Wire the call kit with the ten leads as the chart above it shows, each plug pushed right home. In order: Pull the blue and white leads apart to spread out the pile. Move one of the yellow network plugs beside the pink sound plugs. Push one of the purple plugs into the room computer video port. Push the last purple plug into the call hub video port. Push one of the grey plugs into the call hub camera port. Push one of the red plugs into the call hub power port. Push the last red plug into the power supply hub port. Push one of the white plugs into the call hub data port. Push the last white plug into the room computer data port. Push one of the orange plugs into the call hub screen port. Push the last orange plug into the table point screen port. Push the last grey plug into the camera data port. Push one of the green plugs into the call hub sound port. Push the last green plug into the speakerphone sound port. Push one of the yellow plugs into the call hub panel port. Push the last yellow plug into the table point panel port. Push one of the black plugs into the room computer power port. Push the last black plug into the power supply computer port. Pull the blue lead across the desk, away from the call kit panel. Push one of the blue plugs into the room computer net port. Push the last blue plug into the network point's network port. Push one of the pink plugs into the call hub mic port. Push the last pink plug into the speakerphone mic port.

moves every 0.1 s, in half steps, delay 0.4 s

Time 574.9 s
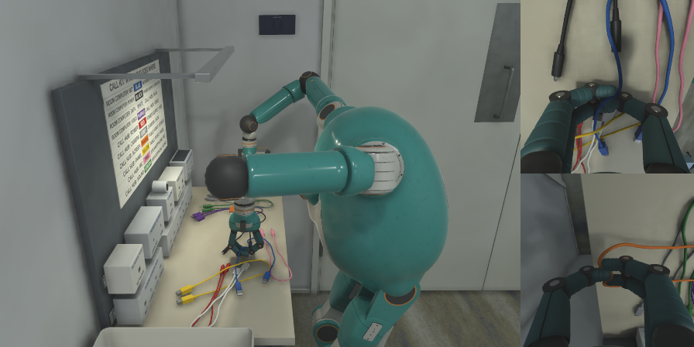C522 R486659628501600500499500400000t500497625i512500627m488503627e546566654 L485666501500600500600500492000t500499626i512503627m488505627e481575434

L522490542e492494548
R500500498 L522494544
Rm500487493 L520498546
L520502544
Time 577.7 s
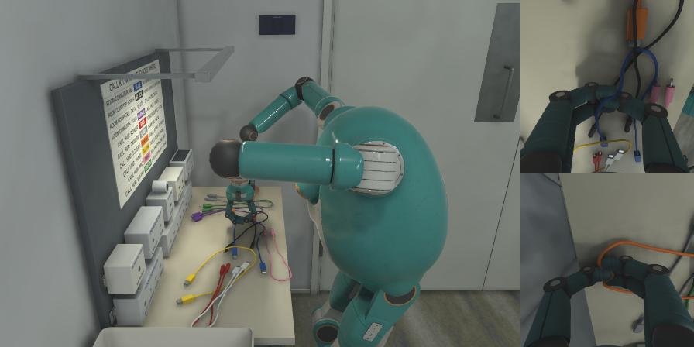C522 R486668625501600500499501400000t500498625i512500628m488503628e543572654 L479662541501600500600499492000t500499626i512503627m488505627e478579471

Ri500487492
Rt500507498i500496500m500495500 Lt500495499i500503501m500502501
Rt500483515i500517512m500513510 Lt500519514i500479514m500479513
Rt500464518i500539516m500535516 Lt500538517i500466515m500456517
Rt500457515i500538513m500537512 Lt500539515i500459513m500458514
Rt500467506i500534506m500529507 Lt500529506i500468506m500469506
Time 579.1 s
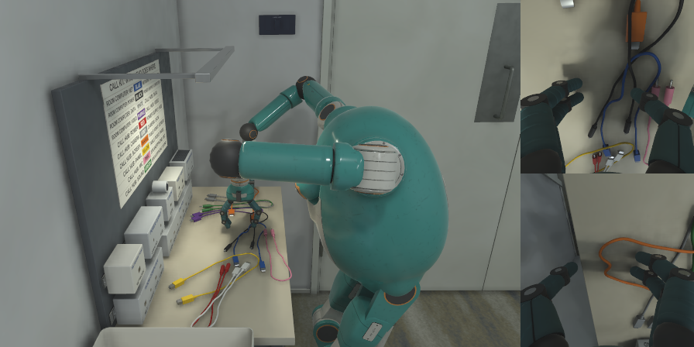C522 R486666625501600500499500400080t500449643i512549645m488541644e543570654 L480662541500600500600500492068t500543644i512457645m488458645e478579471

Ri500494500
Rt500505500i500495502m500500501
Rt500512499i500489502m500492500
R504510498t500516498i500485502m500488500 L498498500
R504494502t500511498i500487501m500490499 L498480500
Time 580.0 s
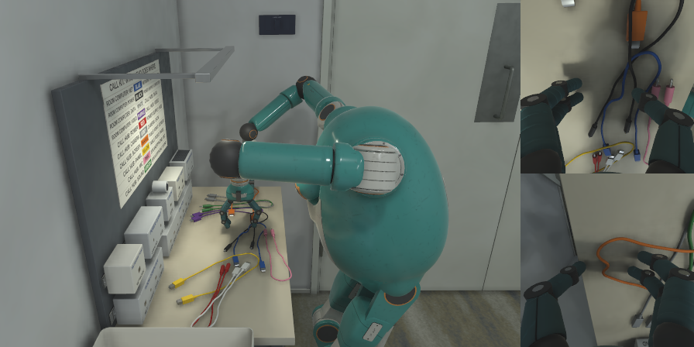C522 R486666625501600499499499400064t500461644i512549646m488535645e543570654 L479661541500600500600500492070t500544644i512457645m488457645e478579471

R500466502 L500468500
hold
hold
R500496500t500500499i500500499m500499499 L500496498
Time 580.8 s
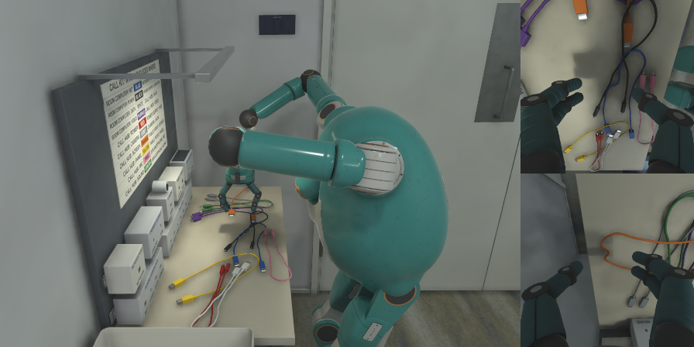C522 R486653625501600500499500400070t500456644i512543646m488543645e547564653 L479646541500600500600500492070t500544644i512457645m488457645e479570469

R486424466t500504496i500490499m500491499 L499476394498566500500
R486426466500500502500t500502499i500488500m500488500 L499476392496568500500e515484398
R488436470498498502500t500504500i500495499m500494499 L501476394496568500500e523482398
R492450478498498502500t500506500i500495499m500495499 L501476394496568500500e531486398
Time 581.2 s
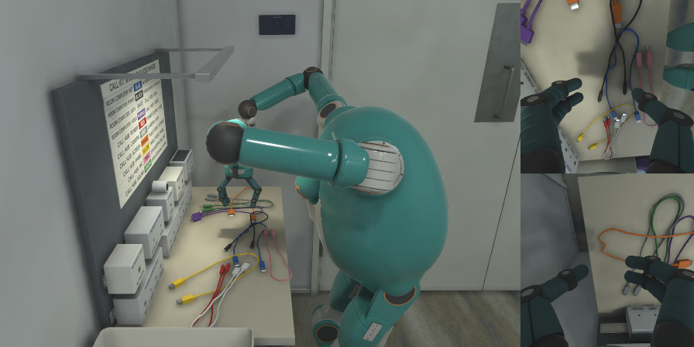C522 R485641622500600500499500400045t500468632i512530631m488530632e549561653 L480637530500600500596500472070t500544644i512457645m488457645e479566460

R496474488t500506500 L501476392496568500500e541490396
Ri500498500m500498500 L501476392498568502500
R498500500t500504500 L501478394498566502500
R500502500t500505500 L499478398496566500500
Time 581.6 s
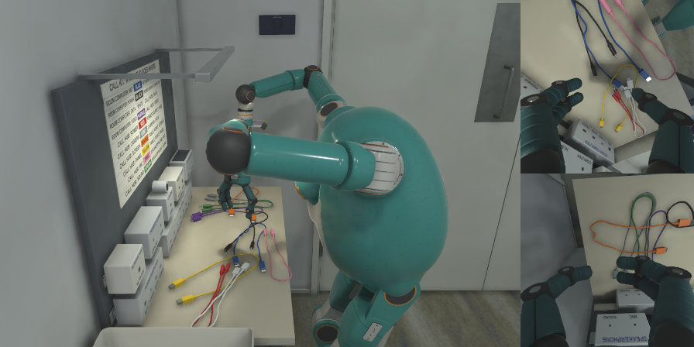C522 R482627616498600500500500400029t500473629i512519631m488519631e548560652 L480632507499600499571500429070t500544644i512457645m488457645e482562437

R500500500t500502500i500498500m500498500 L499478410496558500500
Rt500504497i500495498m500495498 L499484428498546500500
Rt500501499i500499500m500499500 L500492458498528500500
Rt500501501i500502501m500502501 L500496486
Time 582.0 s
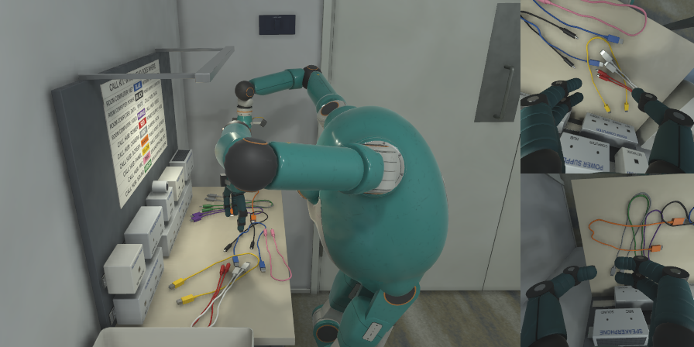C522 R481624615498600500500500400021t500479629i512517630m488517630e547560652 L480627484497600499528500404070t500544644i512457645m488457645e493561414

Rm500503501
Rt500500501
hold
Lt500505502i500496502m500495502
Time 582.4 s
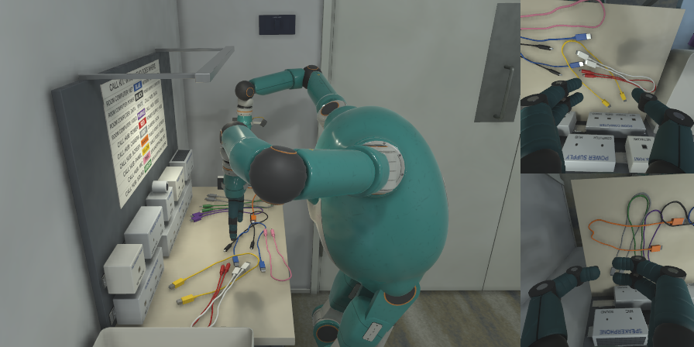C522 R482624615498600500499500400016t500482628i512515630m488515630e547560652 L480624471497600500500500400070t500544644i512457645m488457645e504560401

Lt500515503i500486503m500485503
Lt500522503i500480503m500476502
Lt500523500i500475500m500477500
Lt500514499m500484498
Lt500509498
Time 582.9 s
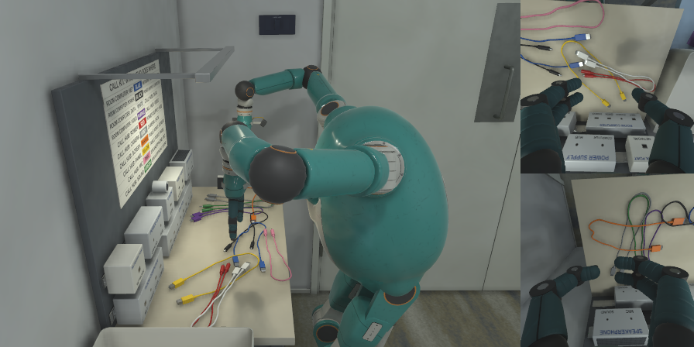C522 R482624615498600500499500400018t500482630i512517631m488517631e547560652 L480624471497600499500499400073t500545645i512456645m488456646e504560401

Lt500504499m500497499
hold
L496500500t500496500i500504500m500504500
L480490500500496500500t500488500i500512500m500512500
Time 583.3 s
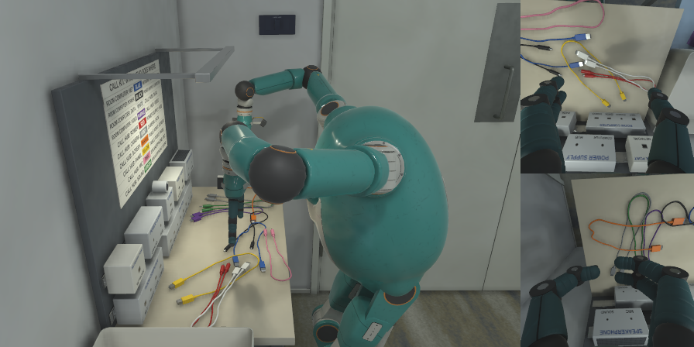C522 R481624615498600500499500400018t500482630i512517631m488517631e547560652 L480624471497600499500499400125t500571647i512428647m488429647e504560401

L460488500500488500500t500488500m500512500
L444516500500470500500t500490499i500510499m500511499
L438552499500452500500t500493499i500510499m500511499e476520516
L436570499502444500500t500495500i500511500m500512500e472528520
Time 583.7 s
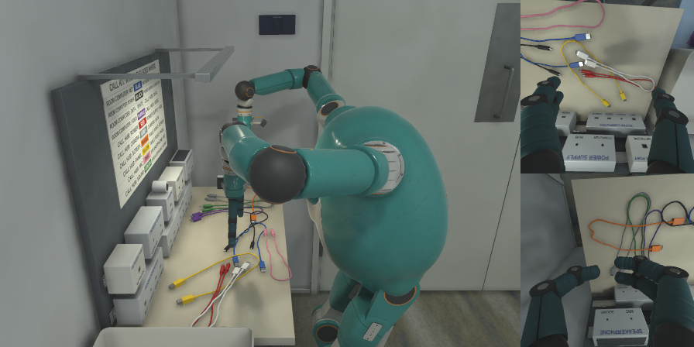C522 R482624615498600500500500400018t500482630i512517631m488517631e547560652 L480624472497600499500499400126t500574646i512427647m488428647e504560401

L436570501502442502500t500495500i500512500m500513500e472532522
L436570501500442502500t500493500i500512500m500513500
L434568501500446502500t500492500i500512500m500512500
L434570501500456500500t500491500i500512500m500512500
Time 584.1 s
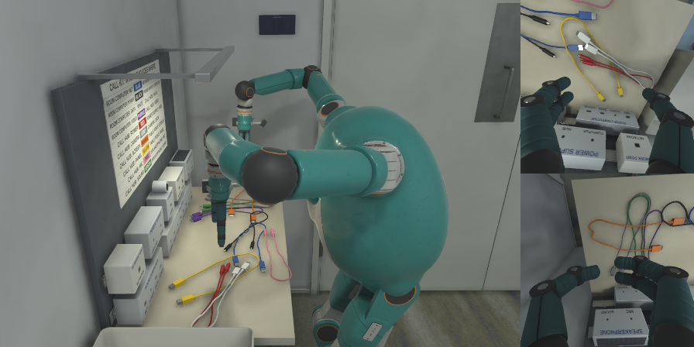C522 R482624615498600500499500400018t500482630i512517631m488517631e547560652 L469628471498600499521499402099t500559645i512442647m488444646e500562404

L436566501500468502500t500491500i500512500m500512500
L446556500500484502500t500491500i500512500m500512500
L458544500t500491500i500512500m500512500
L474524500500500502500t500489500i500512500m500512500
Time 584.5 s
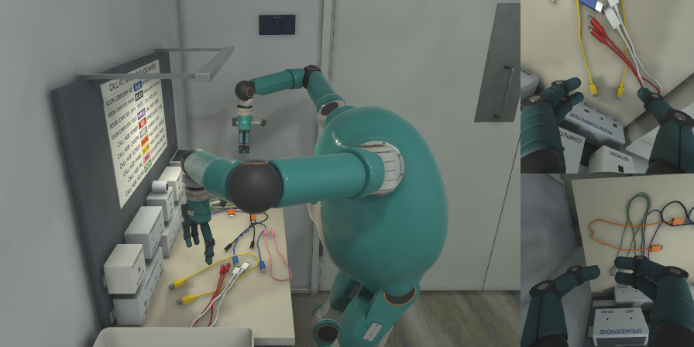C522 R482624615498600500500500400018t500482630i512517631m488517631e547560652 L455643471498600498559499420077t500552646i512457647m488459646e493570410

Lt500488500i500510500m500505500
L500500500t500488500i500505500m500505500
Lt500488500i500504500
Lt500497499i500504499m500503499
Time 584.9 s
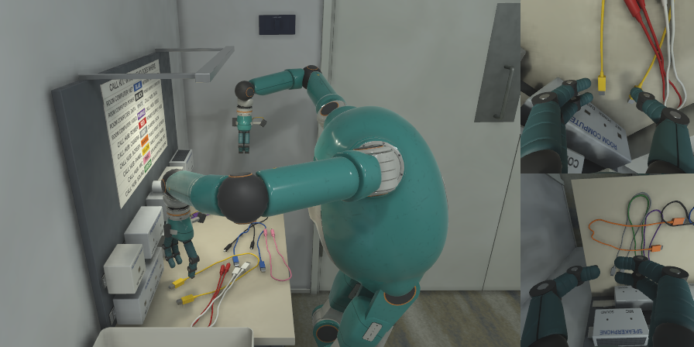C522 R481624615498600500499500400018t500482630i512517631m488517631e547560652 L443655471499600497571499429052t500541646i512471647m488473646e488578416

Lt500486495i500513496m500512496
Lt500497500i500501500m500501500
Lt500489497i500506498m500506498
Lt500501502i500494502m500494502
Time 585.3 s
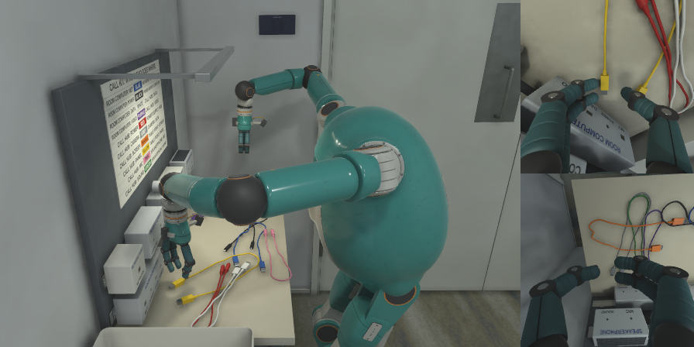C522 R482624615498600500500500400018t500482630i512517631m488517631e547560652 L442656471498600497571499429029t500526646i512480647m488481647e488579417

hold
hold
Lt500502501
hold
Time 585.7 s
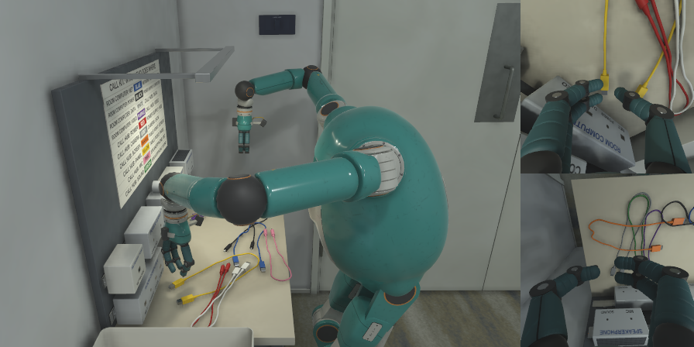C522 R482624615498600500499500400018t500482630i512517631m488517631e547560652 L442656471498600497571499429015t500518644i512486645m488486645e488579417

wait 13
L496522502500498500500
L494544504500496500500
L496550502e494522510
L498538500e496514506
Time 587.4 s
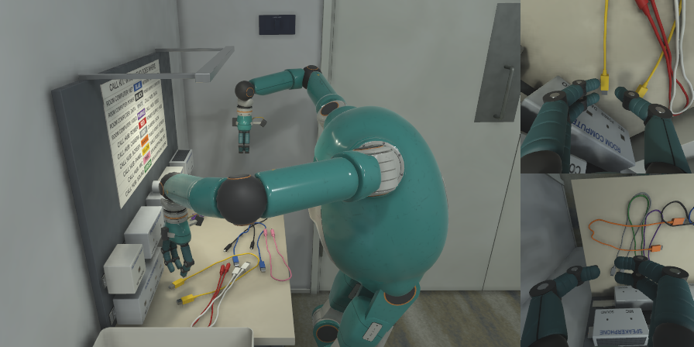C522 R482624615498600500499500400018t500482630i512517631m488517631e547560652 L442656471498600497571499429021t500520645i512482647m488481646e488579417

L500522500e498508504
L500508500
hold
hold
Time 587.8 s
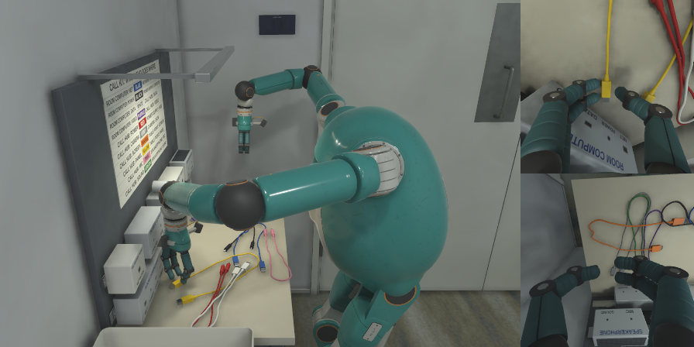C522 R481624615498600500499500400018t500482630i512517631m488517631e547560652 L442663472498600497572499431021t500520645i512482647m488481646e487583418

hold
Lt500496500i500503500m500504500
Lt500495500i500504500m500505500
Lt500495500
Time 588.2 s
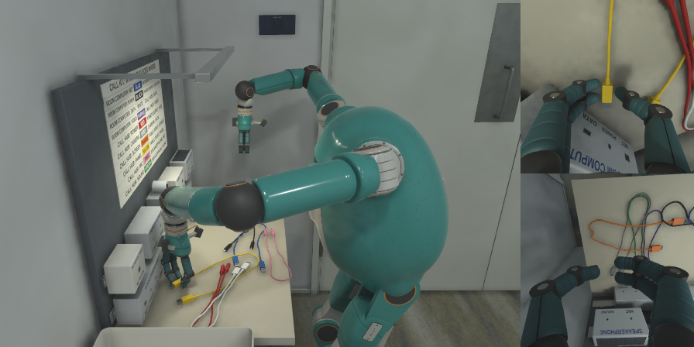C522 R482624615498600500500500400018t500482630i512517631m488517631e547560652 L441665472498600497572500431021t500520645i512482646m488481646e487583419

Lt500495500i500504500m500505500
Lt500499500i500504500m500505500
Lt500494498i500504499m500504499
Lt500481490i500514494m500514493
Lt500469482i500523489m500523488
Lt500467479i500526487m500526486
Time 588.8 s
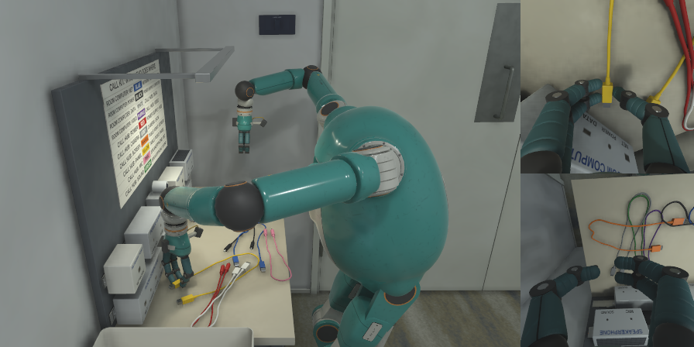C522 R482624615498600500500500400018t500482630i512517631m488517631e547560652 L441665472498600497572499431013t500516646i512485646m488486647e487583419

Li500526487
hold
hold
L504470502t500469481
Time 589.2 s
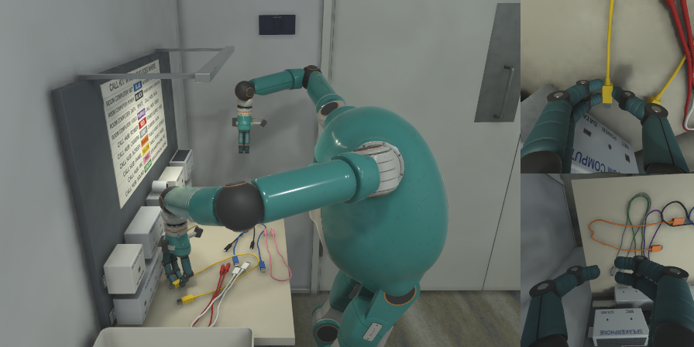C522 R482624615498600500499500400018t500482630i512517631m488517631e547560652 L441665472498600497572500431009t500513645i512487646m488488646e487583419

L510436504500502500500
L520412514500514500500
L532410522500530500500
L540408530500542500500
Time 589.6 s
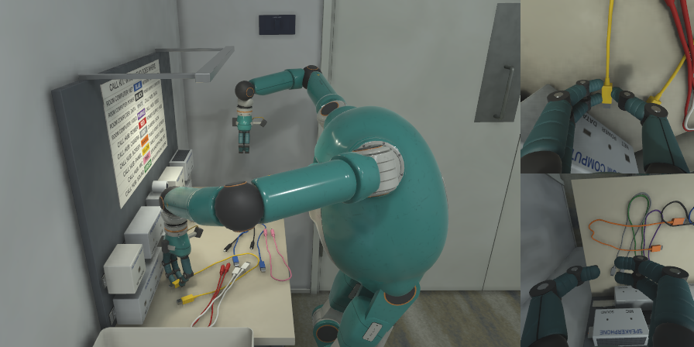C522 R482624615498600500499500400018t500482630i512517631m488517631e547560652 L441665472498600497572500431008t500513644i512487646m488488646e487583419

L548414534500548498500e508450498
L556426546500552498500
L560438553498552500500
L565454563498552500500t500474485i500517491m500523488
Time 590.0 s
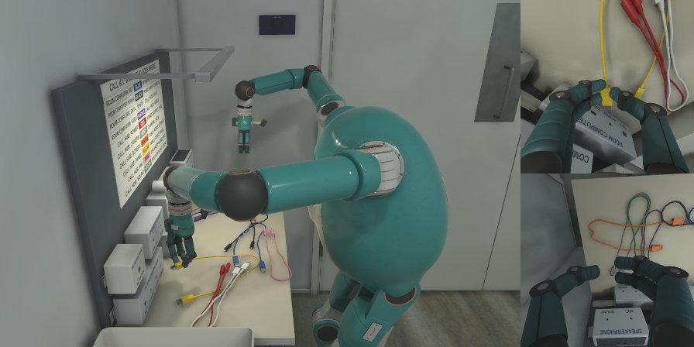C522 R482624615498600500500500400018t500482630i512517631m488517631e547560652 L446649475497600498564500423005t500511643i512490645m488487646e489575416

L567464571500552498500t500479489i500513494m500520491
L569474575500552498500
L569480577500550498500
L569488579500550498500e477488562
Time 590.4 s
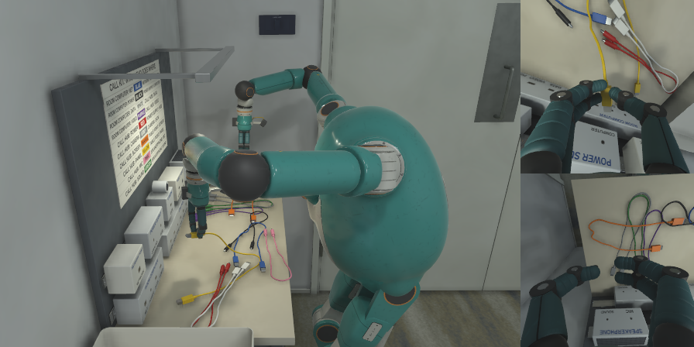C522 R482624615498600500499500400018t500482630i512517631m488517631e547560652 L457633484496600499531500405004t500511643i512492644m488487646e489566417

L567496579500552500500e477490570
L565508581500552500500e477502576
L563518581500552500500e479510582
L561526581500552498500e483516586
